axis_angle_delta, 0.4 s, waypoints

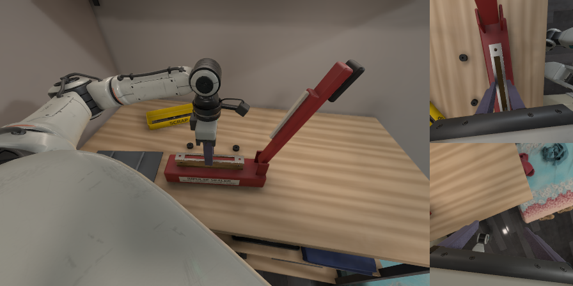R 518 -300 246, 0 0 -100, 0 -100 0, 128. L 379 282 106, 0 0 -100, -81 -59 0, 30. Base. Head 40 46. Camera 132 52 517, 53 45 -72, 64 -77 0

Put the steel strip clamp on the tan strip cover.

right position: 0.0 0.0 0.0
left position: 0.0 -0.1 -0.3; rotation: 0.77 -0.63 -0.06 0.2; gripper: 2.5
base: 0.0 0.0 0.0
